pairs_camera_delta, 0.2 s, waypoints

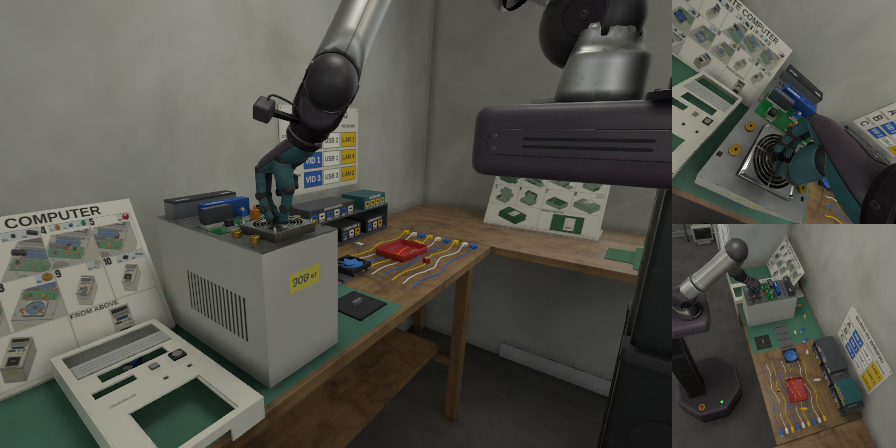R -102 -17 632, 0 96 26, -76 -17 63, 10, tips 15 33 125, 24 58 126, 6 59 125, -10 40 64, -21 39 58. Base. Camera 422, 0 -97 -26

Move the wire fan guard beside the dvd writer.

position x=+1 y=-24 z=-7 rotation rx=+0.4 ry=-0.4 rz=-0.2 grip=-10 thumb thumb_x=+2 thumb_y=+19 thumb_z=-7 index index_x=-2 index_y=-10 index_z=-4 middle middle_x=+0 middle_y=-7 middle_z=-4 ring ring_x=+0 ring_y=+0 ring_z=-6 little little_x=+1 little_y=+1 little_z=-5 | base forward=+0 left=+1 turn_left=+0.0
